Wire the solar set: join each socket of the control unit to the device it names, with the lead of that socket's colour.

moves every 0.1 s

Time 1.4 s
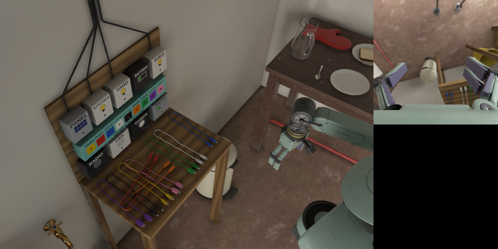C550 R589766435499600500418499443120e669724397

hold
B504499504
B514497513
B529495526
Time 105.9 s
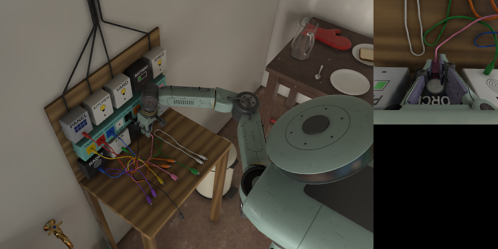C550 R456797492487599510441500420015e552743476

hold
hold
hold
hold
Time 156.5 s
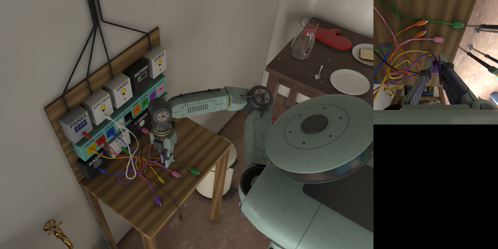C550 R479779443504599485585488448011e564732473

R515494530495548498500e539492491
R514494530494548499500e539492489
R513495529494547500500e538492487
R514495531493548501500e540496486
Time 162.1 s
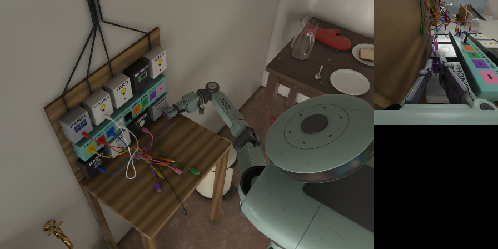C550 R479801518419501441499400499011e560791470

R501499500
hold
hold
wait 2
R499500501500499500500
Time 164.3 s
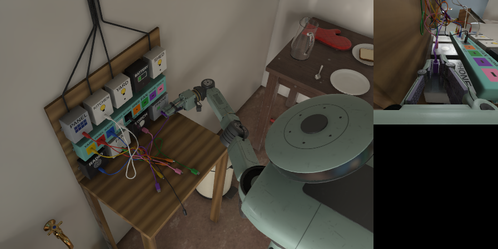C550 R477801521422503438498400498019e546783473

R519498509504513498500
R528490504509509494500
R533482494513501489500e552493497
R533475483515493486500e542477500
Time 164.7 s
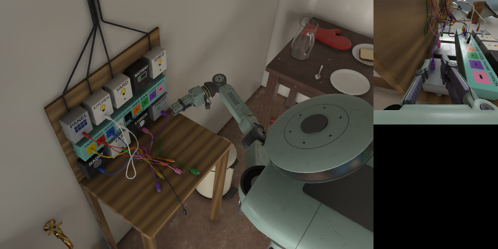C550 R488796521418520446487402484023e569788471

R533473475517489484500e538471500
R529473466524486481500e537466499
R527475458531484477500e540459496
R524475453537482476500e538453494
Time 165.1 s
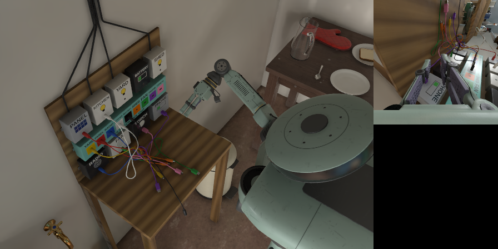C550 R499785506440560447468421447023e586774470

R522476453538480479500e531453493
R516477456533472485500e517453496
R511480461526463491503e503445499
R505486467517455495500e494439499
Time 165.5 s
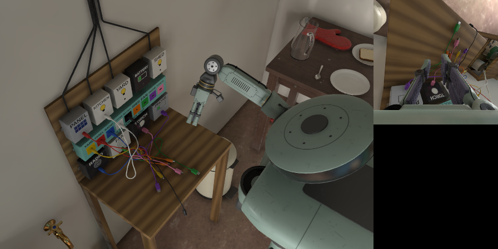C550 R505777490472589463489459410026e595755468

R502493471511451498500e487446500
R500502474507451501500e484462501
R500508475506451502500e486471500
R500511476506452503500e486484502
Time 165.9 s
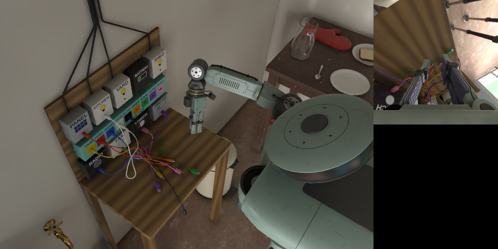C550 R506778479498593463551469420026e590737467

R499512475506451504500e489487501
R499513476505452506500e493494501
R499512476505451507500e494492500
R499512476503453507500e496495500
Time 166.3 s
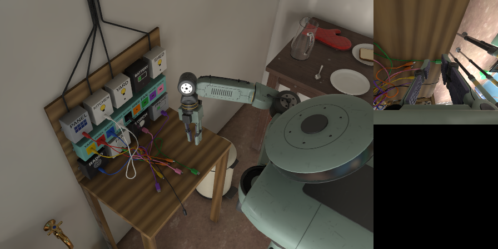C550 R505782470511595472590479461026e586733468

R499513475502452507500e496505503
R499513475500452507500e499501501
R498513475499451508500e498502501
R499513475498451507500e497510504
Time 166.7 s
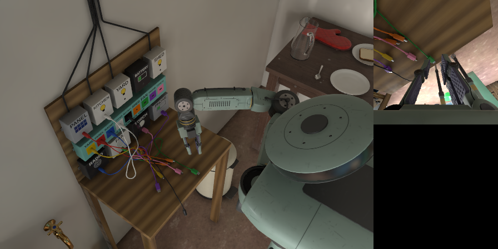C550 R505788459516597485593490535026e585733468

R498514475497452507500e497510504
R498517478495456506500e497506503
R499520481495461505500e496509503
R497523489497476503500
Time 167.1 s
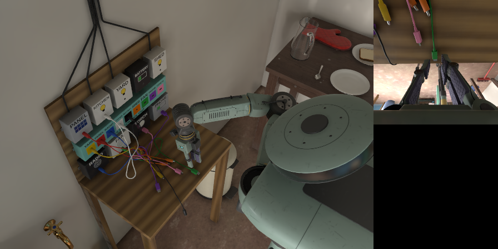C550 R504796450516598489558500582026e584737470

R496522498499491501500
R497515502
hold
hold
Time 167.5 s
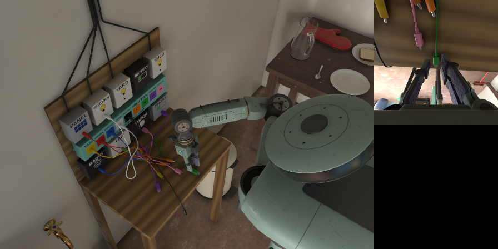C550 R503801450517598489555500584026e582742471

hold
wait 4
R500508501
R501516501499500499500
R501521500e499508502
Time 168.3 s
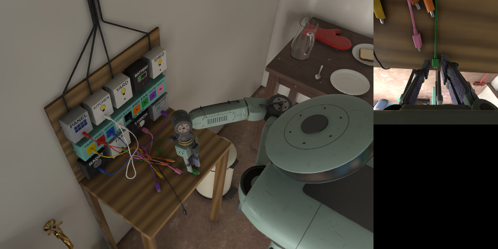C550 R504804450517598489555500583026e582743471

R500518500
R500510500
R500504500
R500503500500500500475
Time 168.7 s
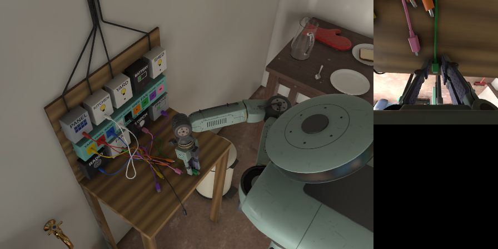C550 R504808450517598489555500583025e582745472

hold
hold
hold
hold
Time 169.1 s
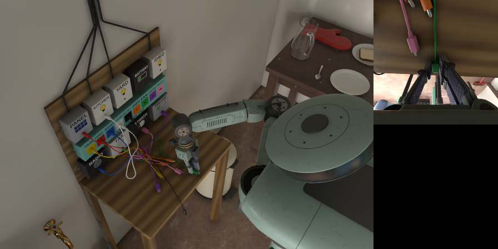C550 R504808451518598489555499583016e582745472

hold
hold
hold
hold
hold
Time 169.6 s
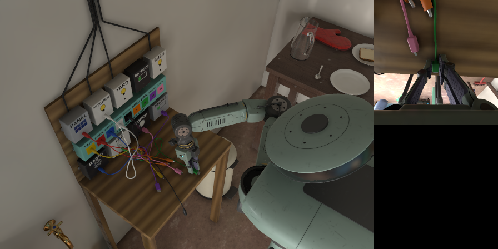C550 R504808451518598489555499583015e582745472

R499492498
R498481499
R495467503e497484498
R491458507e492478498
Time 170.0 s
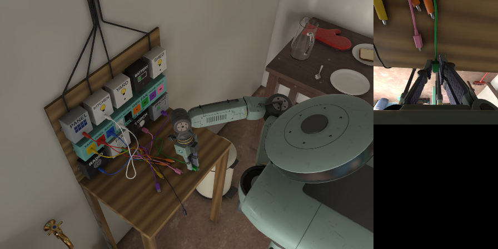C550 R502799451517598489555500583015e582742471

R483452514500504500500e484475499
R477452519500510500500e480477500
R478461520500524500500e487476497
R483470518500538500500e496478494
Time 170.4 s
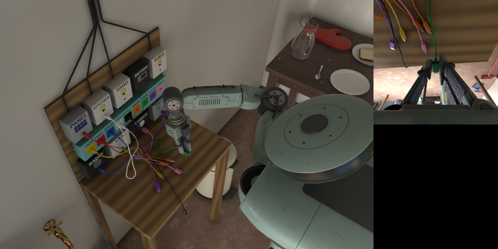C550 R494781458514598485573500568015e575732471

R490480515500546500500e506481492
R493484514500548500500e510483491
R493486513500548500500e512488492
R493486513500547500500e511496495
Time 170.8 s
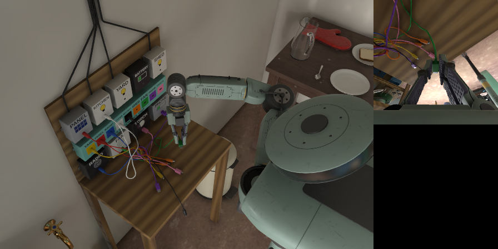C550 R491775464502598479600500508015e578725467

R493486513500547501500e511501497
R493487513500547501500e512502497
R493486514500548500500e509505499
R493486513499548500500e507504499
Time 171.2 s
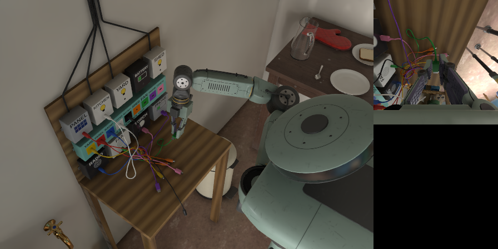C550 R488770469490598482588500452015e582726466

R493486513499548500500e506503499
R493486514500548500500e505501499
R493486514500547500500e503498498
R494486513500547500500e500498499
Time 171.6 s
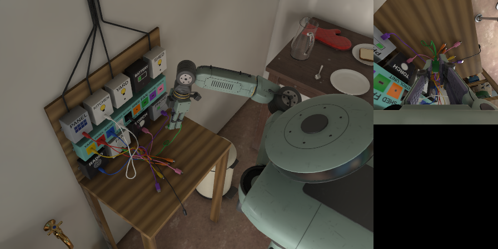C550 R485763475480598493531500405015e584726466

R494486513500548500500e497496499
R493486513500547501500e494494500
R492487515501548501500e488495502
R489489517500545500500e483492502
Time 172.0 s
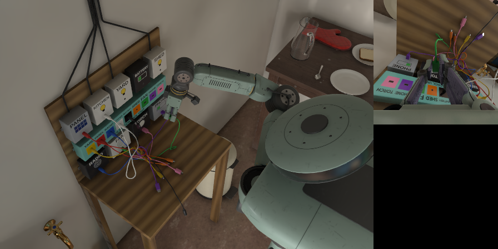C550 R482758481479598508465500406015e582724466

R480497522500535500500e472499508
R471505527500523500500e464508513
R467513528500511500500e464512513
R468514526e467508509
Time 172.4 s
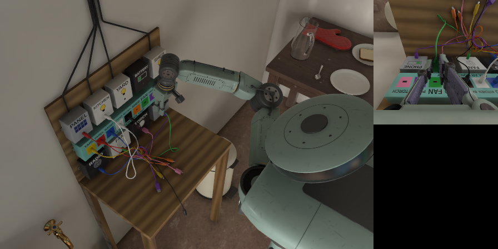C550 R471760491483598512440500420015e568726470

R473510521e474505505
R479507516501500501500
R488504509
hold
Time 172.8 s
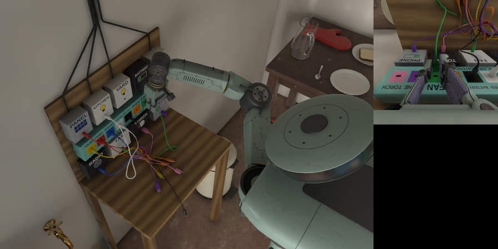C550 R464763497483598513439500420015e560727472

hold
hold
hold
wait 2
R499499501
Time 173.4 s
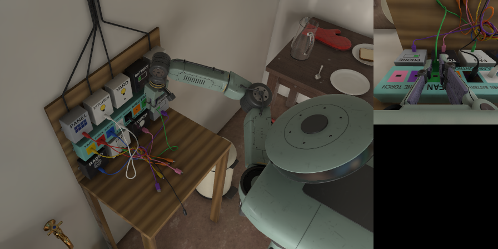C550 R464762497482598513440500420015e560728472

R498499502
R496499503
R496500503
R496500503
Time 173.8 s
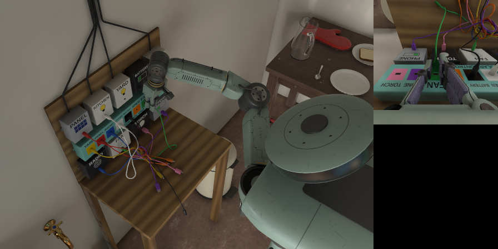C550 R463762498482598513440500420015e558728472

R496500504
R495500504
R495500503
R495500504
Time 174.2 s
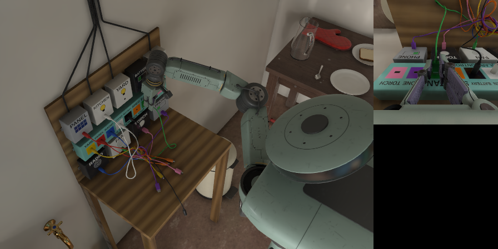C550 R461762499483598513440500420015e556728472

R494500504
R493501505
R492501506
R492501507
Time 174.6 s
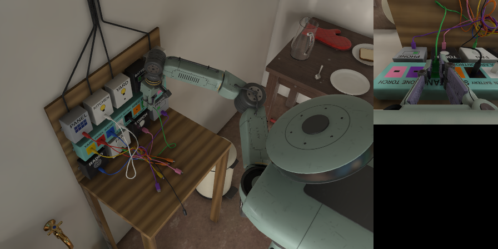C550 R461762499484598512440500420015e554728472

R492501506502500502500
R493501506
hold
hold
R498501501501500502510
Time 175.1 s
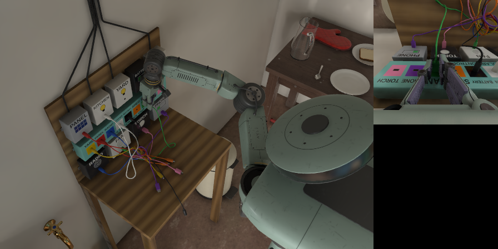C550 R460762500484598512440500420015e553728472

R500499499501500501500
R503491497e506493497
R506482492501498500500e507489496
R512474480501489500500e514488495
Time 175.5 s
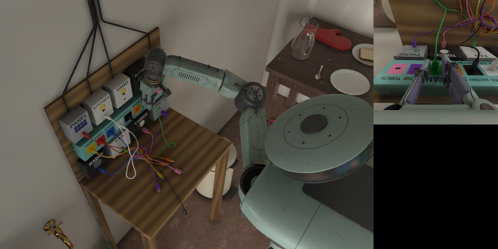C550 R460760499483598513440500420025e555726471

R517472467500480500500e520492496
R521473456499471500500e523497497
R521478449499464500500e521502499
R516495447499459499500e515512503
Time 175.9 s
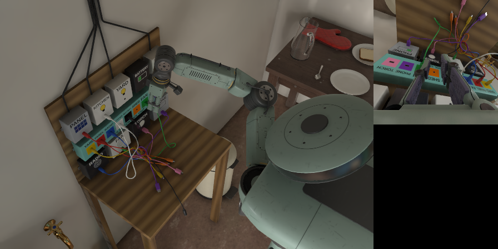C550 R469748482479598506474501403025e564724470

R510513448500455499500e508522507
R504525453499454499500e499529510
R501529455499454499500e498521507
R499530456499453499500e493514505
